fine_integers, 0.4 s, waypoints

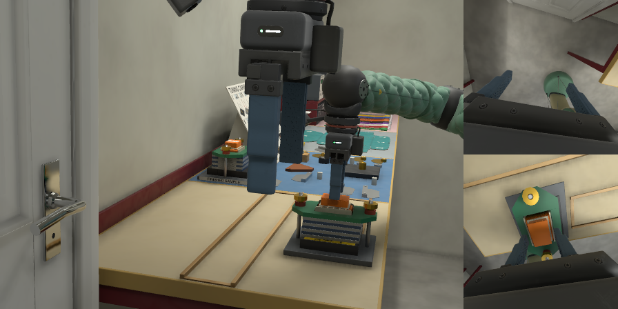R 618 -236 126, 0 0 -100, 0 -100 0, 52. L 606 469 320, 0 0 -100, 0 -100 0, 110. Base. Camera 513 951 422, 26 -95 -19, -96 -28 4
61844,-23642,12556,-31412,38,-28,5209,60555,46950,32037,31408,3,-27,11000,0,0,0

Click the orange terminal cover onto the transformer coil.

57996,-23565,18893,-31430,31,-25,8009,60541,46979,32011,31412,4,-18,11000,1,3,4
